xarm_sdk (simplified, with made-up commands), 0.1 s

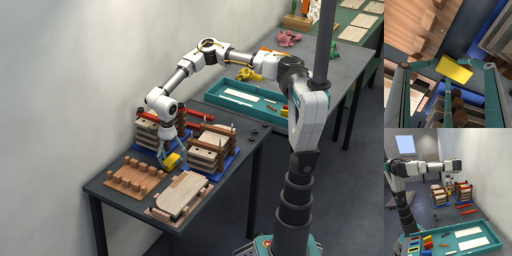R 546 -186 35, 0 0 -100, -63 -78 0, 57, tips 0 -35 200, 30 18 199, -30 17 200. Base. Camera 631 1566 1437, -9 -82 -57, -99 11 0
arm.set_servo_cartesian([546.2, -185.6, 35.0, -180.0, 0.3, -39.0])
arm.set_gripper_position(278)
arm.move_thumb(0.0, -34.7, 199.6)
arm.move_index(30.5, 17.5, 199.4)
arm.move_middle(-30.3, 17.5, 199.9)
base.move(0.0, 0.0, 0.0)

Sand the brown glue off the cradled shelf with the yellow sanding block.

arm.set_servo_cartesian([546.2, -185.6, 28.1, -180.0, 0.2, -39.0])
arm.set_gripper_position(182)
arm.move_thumb(0.0, -28.6, 199.6)
arm.move_index(25.3, 14.2, 199.4)
arm.move_middle(-24.2, 14.2, 199.9)
base.move(-0.1, 0.0, 0.0)
